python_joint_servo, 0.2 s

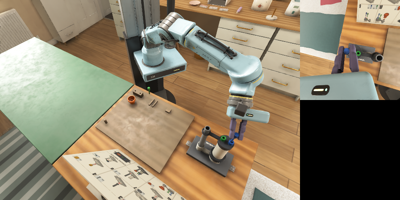R joints 5 54 34 52 -92 68 -126, 834 15 235, 62 -41 -67, -56 -83 -1, 13. Torso joints 476. Camera 978 -270 701, -62 14 -77, 31 95 -8
arm.servo_j([0.092, 0.935, 0.600, 0.913, -1.603, 1.193, -2.200])
arm.gripper.move(0.013)
torso.move(0.476)

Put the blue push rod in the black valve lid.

arm.servo_j([0.095, 0.940, 0.594, 0.941, -1.611, 1.171, -2.162])
arm.gripper.move(0.000)
